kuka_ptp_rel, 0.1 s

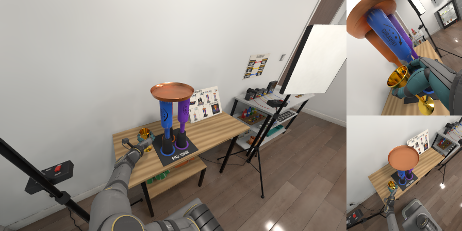R joints 87 -43 105 122 114 -39 41, 525 34 244, 98 -13 -14, -15 -98 -10, 48, tips 12 9 105, 18 69 105, 3 69 105. Torso joints 454. Base. Camera 18 118 704, 73 -39 -56, -47 -88 0

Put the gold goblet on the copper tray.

PTP_REL {A1 -3.39, A2 3.33, A3 -3.82, A4 -1.58, A5 -0.25, A6 -2.18, A7 -3.98}
GRIP(33.1)
